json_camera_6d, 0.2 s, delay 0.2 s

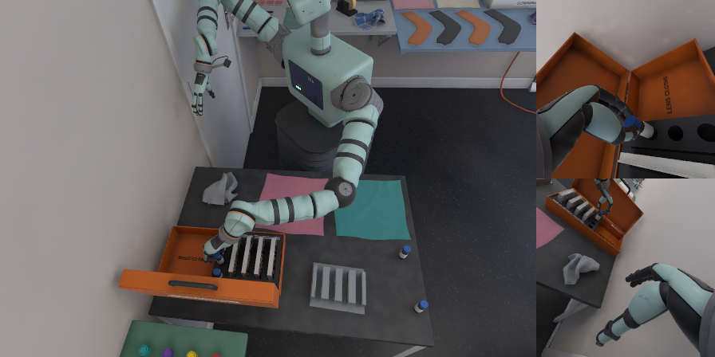R -229 -275 1139, 8 59 80, -42 75 -51, 81, tips 13 -10 103, 18 89 104, 3 90 105. L -157 235 950, 2 59 81, 88 -40 26, 15, tips 13 -26 104, 17 -54 105, 3 -52 105. Base. Camera 1010, -8 -59 -80
{"right": {"position": [-0.229, -0.275, 1.139], "rotation": [0.906, 0.295, -0.305, -0.416, 0.753, -0.509], "gripper": 0.081, "thumb": [0.013, -0.010, 0.103], "index": [0.018, 0.089, 0.104], "middle": [0.003, 0.090, 0.105]}, "left": {"position": [-0.157, 0.235, 0.950], "rotation": [-0.478, -0.706, 0.522, 0.878, -0.399, 0.265], "gripper": 0.015, "thumb": [0.013, -0.026, 0.104], "index": [0.017, -0.054, 0.105], "middle": [0.003, -0.052, 0.105]}, "base": [0.000, 0.000, 0.000]}

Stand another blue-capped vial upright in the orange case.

{"right": {"position": [-0.228, -0.275, 1.138], "rotation": [0.906, 0.295, -0.304, -0.416, 0.752, -0.510], "gripper": 0.081, "thumb": [0.013, -0.010, 0.103], "index": [0.018, 0.089, 0.104], "middle": [0.003, 0.090, 0.105]}, "left": {"position": [-0.155, 0.240, 0.958], "rotation": [-0.478, -0.706, 0.522, 0.878, -0.400, 0.264], "gripper": 0.000, "thumb": [0.016, -0.041, 0.099], "index": [0.017, -0.043, 0.101], "middle": [0.003, -0.048, 0.103]}, "base": [0.000, 0.000, 0.000]}
